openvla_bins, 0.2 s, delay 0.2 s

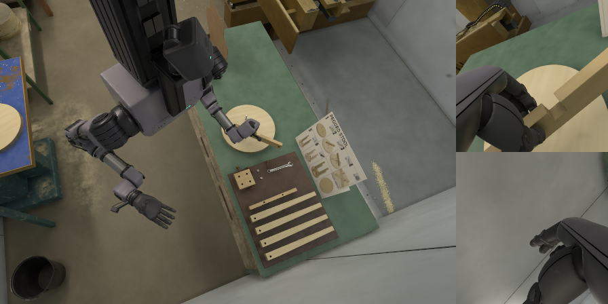R -262 228 968, 53 -7 -84, 65 67 36, 96, tips 15 -12 123, 26 105 124, 5 106 125, -16 106 122, -40 102 103. L 145 -112 1587, -7 40 91, -49 78 -39, 14, tips 16 -33 124, 22 -62 125, 5 -61 125, -12 -60 122, -31 -59 109. Base. Camera 2409, 5 -40 -92

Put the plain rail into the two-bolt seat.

128 128 128 128 128 128 255 128 128 128 128 128 128 128 128 128 128 128 128 128 128 128 119 110 140 139 114 88 0 128 128 128 128 128 128 128 128 128 128 128 128 128 128 128 128 128 128
